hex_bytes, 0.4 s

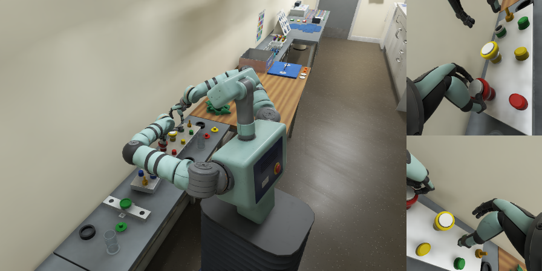R -132 808 1357, -1 100 0, -83 0 55, 62, tips 13 2 105, 17 76 105, 3 76 105. L -199 873 1228, 0 100 0, 45 0 -89, 19, tips 14 -17 90, 14 -60 91, 5 -38 53. Base. Camera 1764, 1 56 83, 100 -2 0

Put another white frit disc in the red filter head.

8008008008008008003B58008008008008008008008008007FF7FE7F9800800800C218048308067F37B780F800800800800800800
